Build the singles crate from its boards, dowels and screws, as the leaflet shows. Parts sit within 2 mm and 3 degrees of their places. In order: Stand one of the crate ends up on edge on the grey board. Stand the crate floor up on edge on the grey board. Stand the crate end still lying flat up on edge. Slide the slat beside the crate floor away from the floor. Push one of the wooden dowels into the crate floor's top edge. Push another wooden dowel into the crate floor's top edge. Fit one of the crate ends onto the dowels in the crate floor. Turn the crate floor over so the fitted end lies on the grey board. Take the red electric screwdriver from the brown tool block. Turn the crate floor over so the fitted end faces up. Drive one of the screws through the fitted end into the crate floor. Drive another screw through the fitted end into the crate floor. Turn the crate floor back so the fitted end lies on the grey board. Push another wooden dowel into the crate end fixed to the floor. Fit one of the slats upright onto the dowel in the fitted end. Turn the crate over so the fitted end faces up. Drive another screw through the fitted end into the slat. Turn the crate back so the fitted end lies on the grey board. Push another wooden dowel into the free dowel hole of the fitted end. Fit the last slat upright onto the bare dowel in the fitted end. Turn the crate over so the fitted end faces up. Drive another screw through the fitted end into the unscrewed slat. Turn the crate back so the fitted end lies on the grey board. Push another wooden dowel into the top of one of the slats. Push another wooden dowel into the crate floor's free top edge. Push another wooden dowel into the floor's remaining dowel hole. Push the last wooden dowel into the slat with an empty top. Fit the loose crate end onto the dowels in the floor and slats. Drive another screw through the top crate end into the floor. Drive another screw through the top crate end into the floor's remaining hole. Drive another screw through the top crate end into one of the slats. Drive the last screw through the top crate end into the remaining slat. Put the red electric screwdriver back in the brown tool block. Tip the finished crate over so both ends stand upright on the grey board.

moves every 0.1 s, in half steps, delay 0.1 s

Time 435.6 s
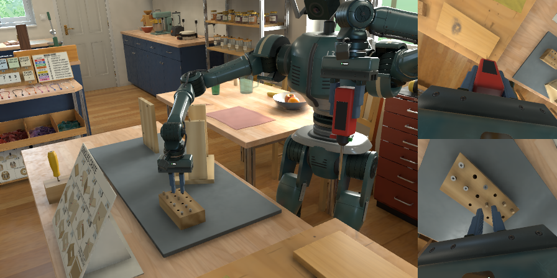C522 R463661533501600500401501512019e479584603 L571571451493599487428504569042e646536472

R499526496
R500520500
R500510500
R500504500
hold
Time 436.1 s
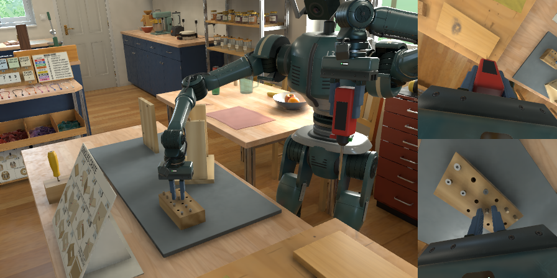C522 R463666532501600500401501512019e480587601 L571571451493599488428504569042e646536472

R500500502500500500481
hold
hold
hold
hold
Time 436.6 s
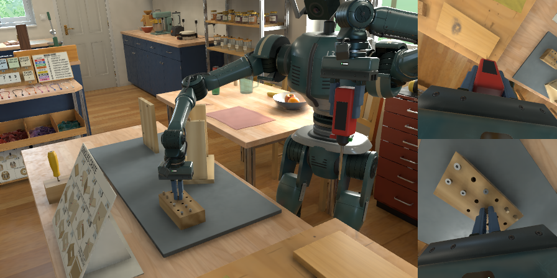C522 R463666532501600500401501512006e480587601 L571571451493599488428504569042e646536472

hold
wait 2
R500490500
R500480500
R500470500
R498464502
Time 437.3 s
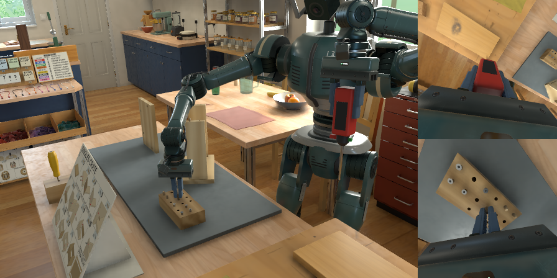C522 R463663532501600500401500512006e480586602 L571571451493599488428504569042e646536472

R494458515502502500500
R488450532
R486440548504502499500
R484430561504502498500
R486424564504502498500
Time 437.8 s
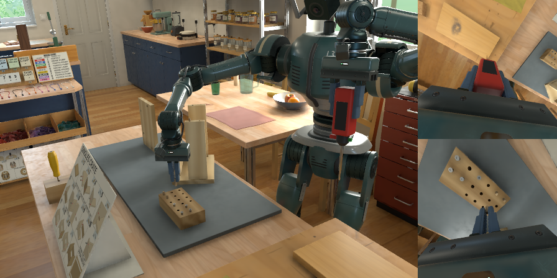C522 R461650540500600502401500514006e477580609 L571571451493599488428504569042e646536472

R488420566504502499500
R492418566504502499500
R493418568
R495420567
R495422569
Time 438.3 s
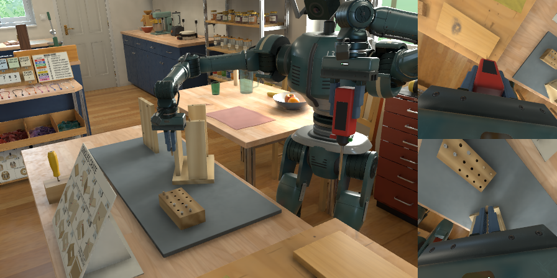C522 R458628557501600504401501515006e476571626 L571571451493599488428504569042e646536472

R497424571
R498426575
R498432579
R499438583500500500500
R499450589
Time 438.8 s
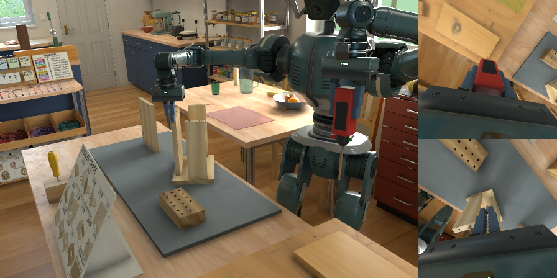C522 R458609577501600503401501515006e480566644 L571571451493599488428504569042e646536472

R502462593498498500500
R502484596498498500500
R502500593496498501500
R502514576498498500500
R501518554498498500500
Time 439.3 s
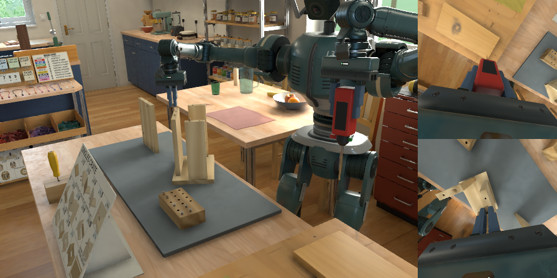C522 R459604603500600500401500513006e493565668 L571571451493599488428504569042e646536472

R502512530
hold
hold
hold
R498508496
R497514492
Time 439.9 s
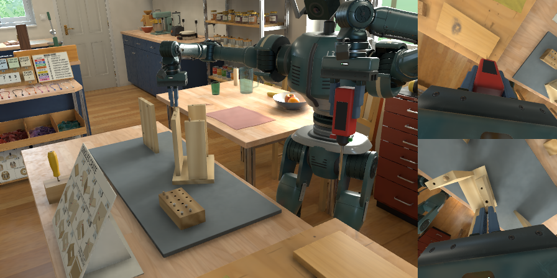C522 R459606607500600500401500513006e495565671 L571571451493599488428504569042e646536472

R499516492
R499516494
R499514496
R500512498
R500512500
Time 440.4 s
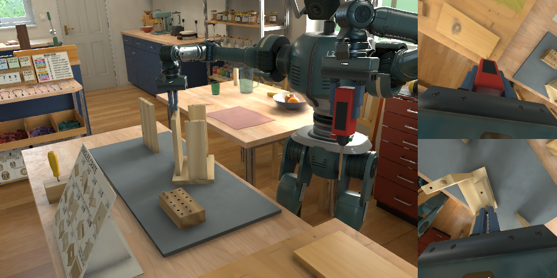C522 R458609605500600500401500513006e495566670 L571571451493599488428504569042e646536472

R500510500
hold
R498508500
hold
hold
R498506500500500500510
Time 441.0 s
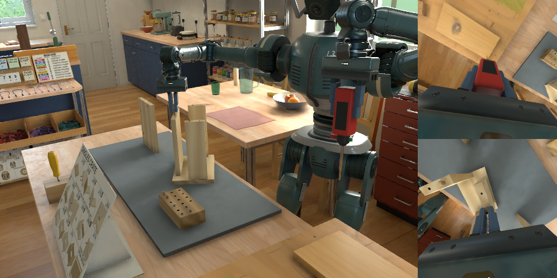C522 R459611605500600500401500513006e495566670 L571571451493599487428504569042e646536472

R498500500500500500509
R500484500
R502468500500500500485
R502474500
hold
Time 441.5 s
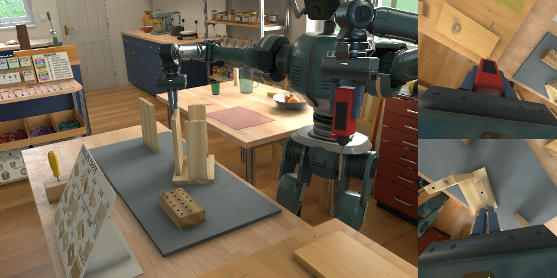C522 R459606605500600500401500513000e494565669 L571571451493599488428504569042e646536472

hold
R498502500
R500512500
R500522502
R500528502
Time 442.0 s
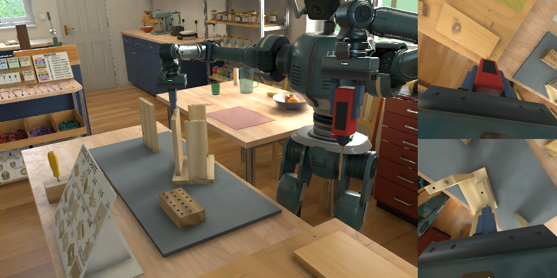C522 R459608605500600500401500513000e494565669 L571571451493599488428504569042e646536472

R500532502
R500536502
R500540502
R500536502
hold
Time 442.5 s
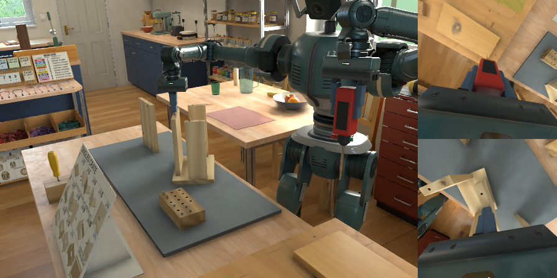C522 R458611605499600499401499513000e495565670 L572571451493599487428504569042e646536472

R500520502
R500510502
R500508502
hold
R500508500
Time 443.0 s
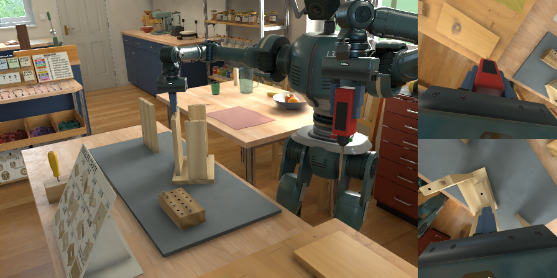C522 R459611605500600500401500513000e495566670 L571571451493599488428504569042e646536472

hold
hold
R500516500
R500524502
R500530502
R500534502
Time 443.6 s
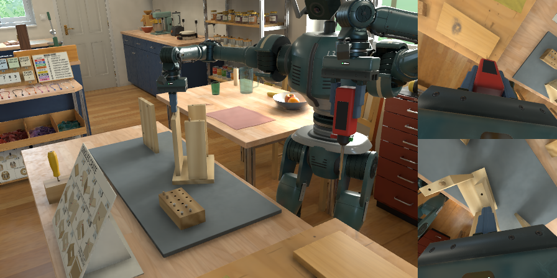C522 R459611605499600499401499513000e495565670 L572571451493599488428504569042e646536472

R500536502
R500532502
R500518502
R498504502
R497492504
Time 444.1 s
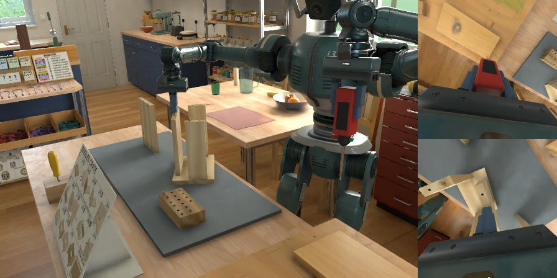C522 R459611604499600499401499513000e495565670 L572571451493599488428504569042e646536472

R499482504
hold
hold
hold
R500500500
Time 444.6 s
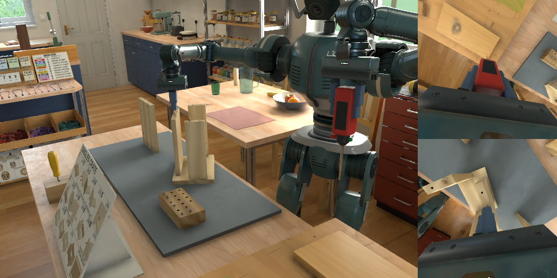C522 R459609605500600500401500513000e495565670 L571571451493599488428504569042e646536472

R500498498500500500519
R496494486
R490490469
R484494442
R483502415498500500500e455496435 Le500500500
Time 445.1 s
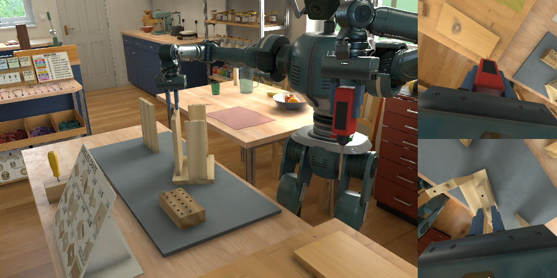C522 R458607602500600500401500513019e492565667 L571571451493599487428504569042e646536472

R486520405
R492536404
R498558409498502500500
R503568415
R506574421
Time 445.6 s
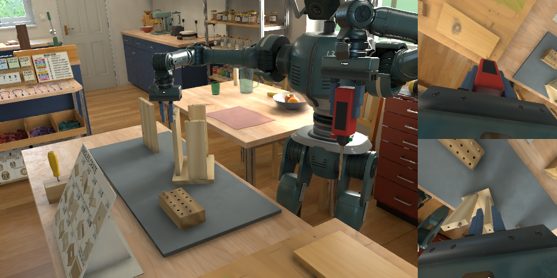C522 R455614578500600499401500513019e481566648 L571571451493599487428504569042e646536472

R506580425
R507584429
R505586433
R503586433500498500500
R501586431
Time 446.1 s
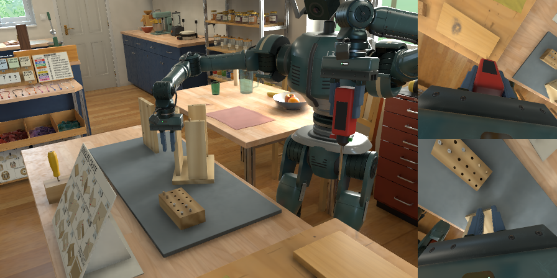C522 R456635558500600499401500514019e476572630 L571571451493599487428504569042e646536472

R497582428e501530417
R493576428
R488558439500498502500
R490542453
R493522475
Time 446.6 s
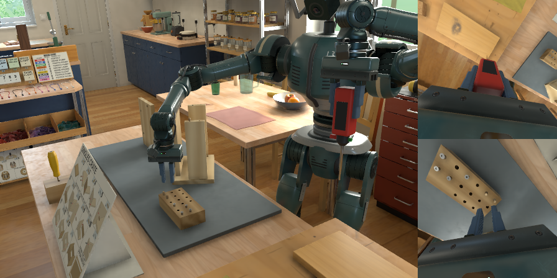C522 R454655540500600500401500512019e477581609 L571571451493599488428504569042e646536472

hold
hold
hold
R500500500
hold
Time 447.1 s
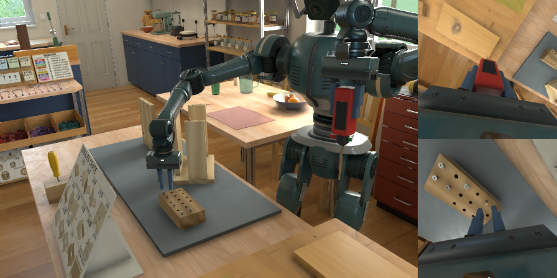C522 R453658537500600500401500512019e478582604 L571571451493599488428504569042e646536472

R500506498
R499514494
R499524492
R499528492
R499528494
R500524498
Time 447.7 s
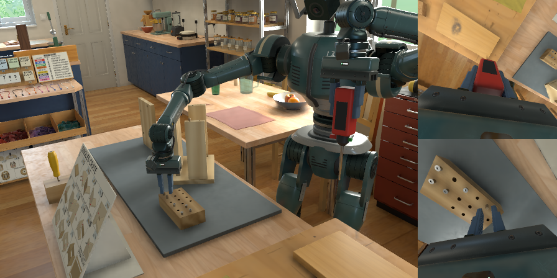C522 R453662535500600500401500512019e479585602 L571571451493599488428504569042e646536472

R500516500
hold
R500502500
R500500500500500500481
hold
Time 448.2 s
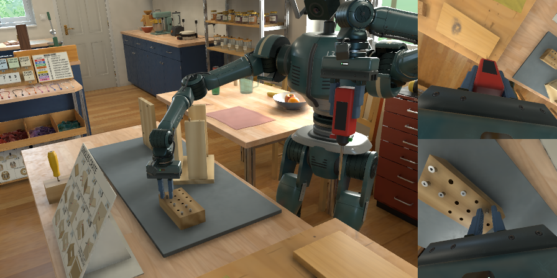C522 R453666535500600500401500512019e480586600 L571571451493599488428504569042e646536472

hold
hold
hold
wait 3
R500490502
R500480502
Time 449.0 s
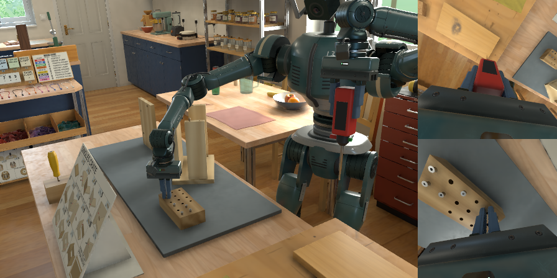C522 R453666535500600500401500512006e480586600 L571571451493599488428504569042e646536472

R501468504
R501462508
R497456525500502500500
R496452547
R493444568500502500500
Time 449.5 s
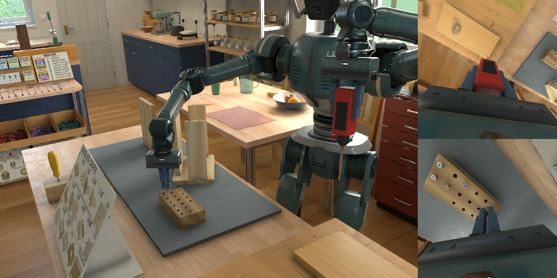C522 R453656539499600500401499513006e478582605 L571571451493599488428504569042e646536472

R490438582500502500500
R489430584500504500500
R489426582
R490422578500502500500
R489418574
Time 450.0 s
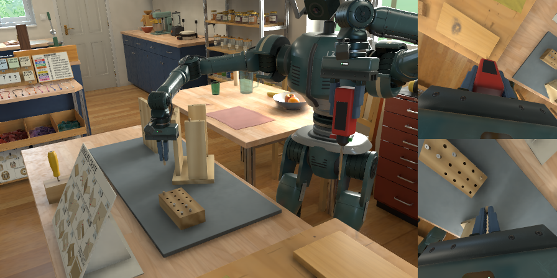C522 R450638559499600499401499515006e476574627 L571571451493599488428504569042e646536472

R489416570
R491414568502502500500
R495414569
R499416571
R504424578
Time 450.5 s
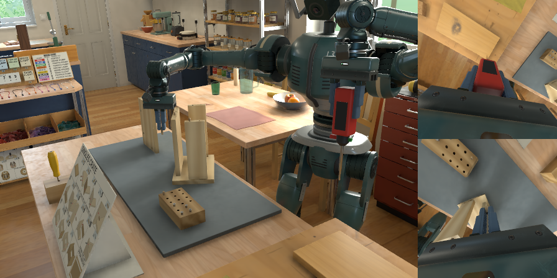C522 R449616578498600499401498516006e480567645 L571571451493599488428504569042e646536472

R509434586
R518452592500498498500
R525472598502496498500
R529492601502496498500
R533506597
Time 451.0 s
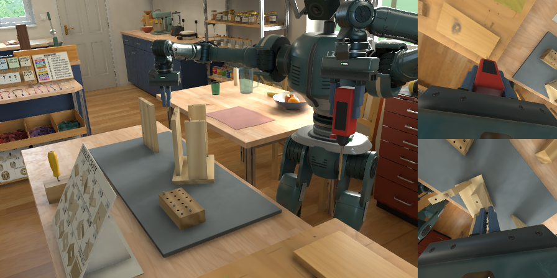C522 R453603602499600499401499514006e489565663 L571571451493599488428504569042e646536472

R529514583502498498500
R522514562
R512510533
hold
hold
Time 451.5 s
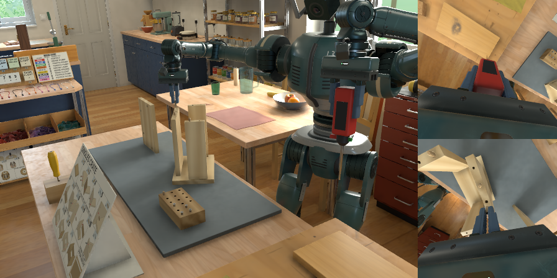C522 R459606618500600500401500513006e502566678 L571571451493599488428504569042e646536472

hold
hold
R499506496
R499512490
R499516490
R499516492
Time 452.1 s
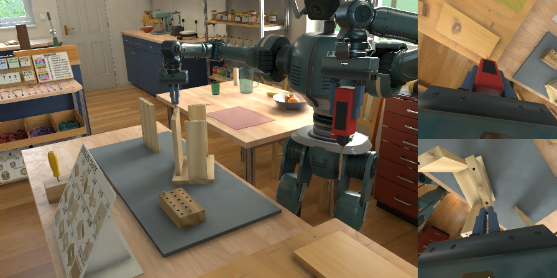C522 R459607617500600500401500513006e502566677 L571571451493599487428504569042e646536472

R499514496
R500512498e500508500 Le502500500
R500510500
R500510500
hold
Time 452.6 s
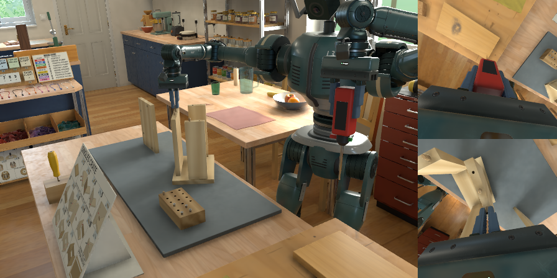C522 R459610616499600500401499513006e501567677 L571571451493599487428504569042e646536472

hold
hold
hold
R500500500500500500510
R500494500498498500509
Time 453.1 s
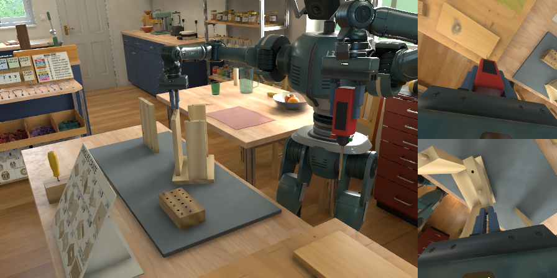C522 R459611616500600500401500513009e501567677 L571571451493599488428504569042e646536472

R500480500
R500470502500500500500
R500478502
R500492500
hold
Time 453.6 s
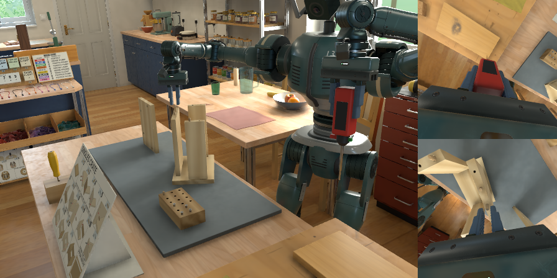C522 R459607616500600500401500513015e501567676 L571571451493599488428504569042e646536472

R500500500500500500485
hold
hold
hold
R500502502
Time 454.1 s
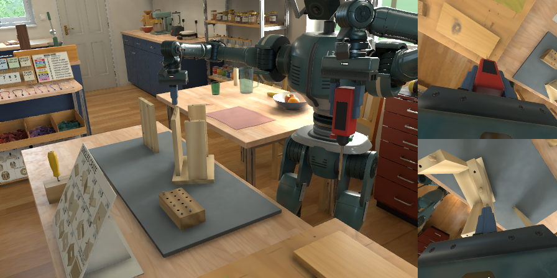C522 R459607616500600500401500513000e501567676 L571571451493599488428504569042e646536472

R500512502
R500522500
R500528500
R500534500
R498538502
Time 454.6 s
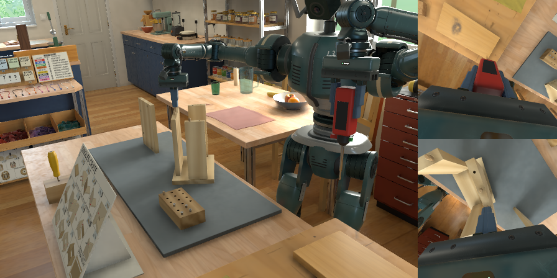C522 R459609616499600499401499513000e501566677 L571571451493599488428504569042e646536472

R498540502
R498538502
R501532504
R499518506
R501508504
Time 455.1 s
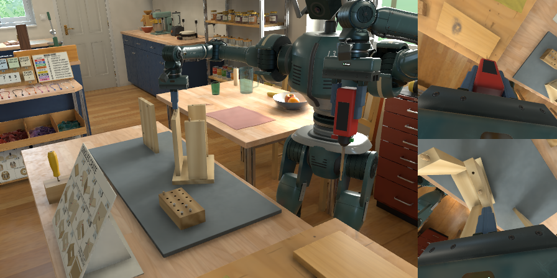C522 R459611615498600499401498513000e502566677 L572571451493599488428504569042e646536472

R499504504
hold
R500504500
hold
hold
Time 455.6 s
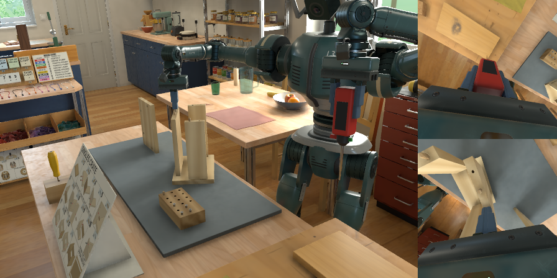C522 R459611616499600500401500513000e502566677 L571571451493599488428504569042e646536472

R498498498
R493490493500500498519
R478484473500502498500
R465484450499504496500
R454494427499504496500
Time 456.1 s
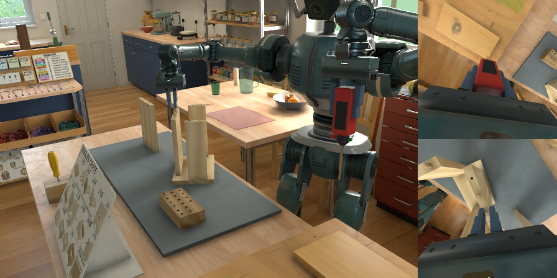C522 R456609612501600500401501514016e499566674 L571571451493599487428504569042e646536472

R450508412498504496500
R457524403498502496500
R467534401499502496500
R477546404e459500419 Le500500500
R486556405
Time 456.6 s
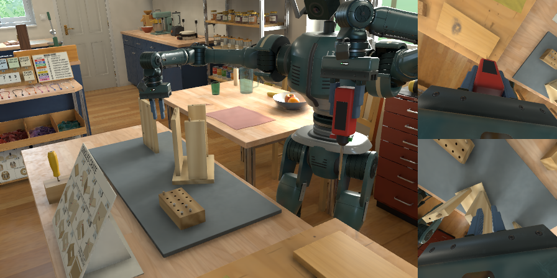C522 R445614588506600499402506516019e484566654 L571571451493599487428504569042e646536472

R494562408
R503570413
R508574418
R510578420498498502500
R514582424499496504500
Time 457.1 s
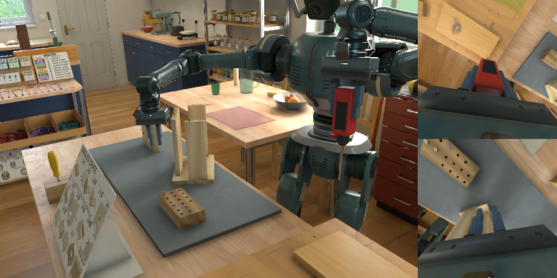C522 R444631565505600499402505516019e477569633 L571571451493599487428504569042e646536472

R517584429
R520586433501498504500
R518584439501496506500
R518572449
R513554464501498504500
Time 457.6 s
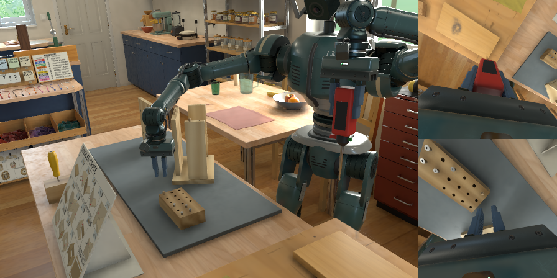C522 R449653547502600500401502513019e476579615 L571571451493599487428504569042e646536472

R508528481
hold
hold
hold
hold
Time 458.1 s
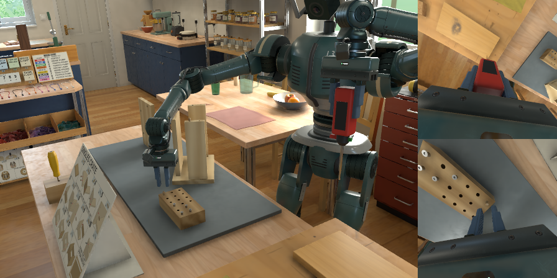C522 R450658543501600500401501513019e478582609 L571571451493599487428504569042e646536472

hold
hold
R498500502
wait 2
R500500500
R500502500
R501510496
R501518494
